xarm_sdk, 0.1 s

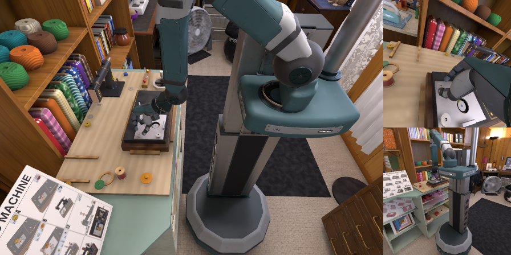R 17 -456 982, 24 -20 -95, -53 -84 5, 10, tips 16 29 123, 16 66 124, 6 43 73. Base. Camera 545 -262 1606, -66 1 -75, -2 100 2
arm.set_servo_cartesian([16.8, -455.6, 981.5, 177.2, -18.2, -31.5])
arm.set_gripper_position(93)
arm.move_thumb(15.5, 29.1, 123.3)
arm.move_index(15.8, 65.9, 124.3)
arm.move_middle(6.4, 43.3, 72.5)
base.move(0.0, 0.0, 0.0)

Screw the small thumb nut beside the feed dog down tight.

arm.set_servo_cartesian([17.5, -448.9, 984.9, 176.2, -14.0, -26.6])
arm.set_gripper_position(149)
arm.move_thumb(14.8, 25.2, 124.4)
arm.move_index(15.0, 68.9, 125.4)
arm.move_middle(6.4, 44.0, 73.8)
base.move(-0.1, 0.0, 0.0)
